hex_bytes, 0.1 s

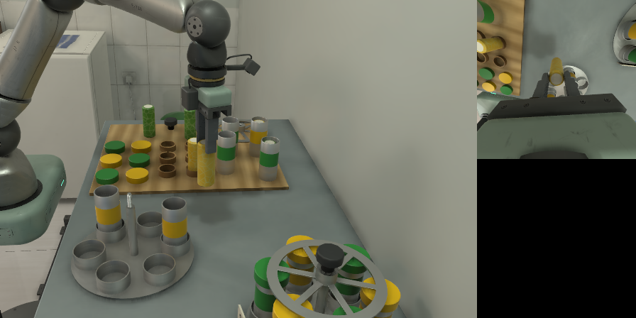R -45 363 751, 0 100 0, 47 0 -88, 31. Base. Camera 1414, 2 47 88, 100 -5 0

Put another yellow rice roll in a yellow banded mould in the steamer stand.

70D87C796800800800BAF800800800
